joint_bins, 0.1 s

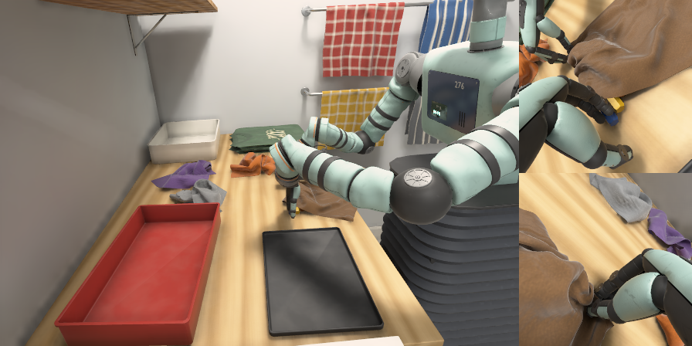R joints 25 24 -21 116 43 -106 72, 488 -168 793, 0 5 -100, 100 -5 0, 0, tips 14 31 106, 18 44 106, 6 44 106. L joints 68 31 -57 80 107 -84 -19, 506 20 811, 2 17 -99, 12 98 17, 39, tips 13 -13 105, 18 -65 105, 3 -65 105. Torso joints 210. Base. Camera 619 715 1258, -4 -90 -43, -100 6 -5

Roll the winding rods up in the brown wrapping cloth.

128 128 128 128 128 128 128 0 128 128 128 128 128 128 128 128 128 128 128 128 127 128 128 127 130 128 128 128 128 128 128 128 128 128 128 128 128 128
